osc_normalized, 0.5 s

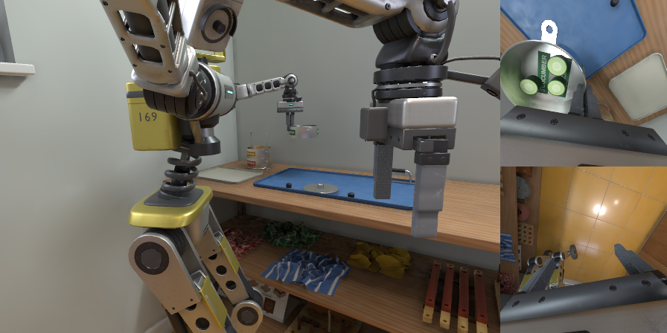R 376 -413 212, 0 0 -100, 0 -100 0, 110. L 283 603 223, 0 -1 -100, -99 -15 0, 4. Base. Camera 239 -756 332, -10 97 -20, 99 10 -4

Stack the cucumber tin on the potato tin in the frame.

[0.000, 0.000, 0.000, 0.000, 0.000, 0.000, -1.00, -0.578, 0.473, 0.152, -0.004, 0.000, 0.332, 1.00, 0.000, 0.000, 0.000]
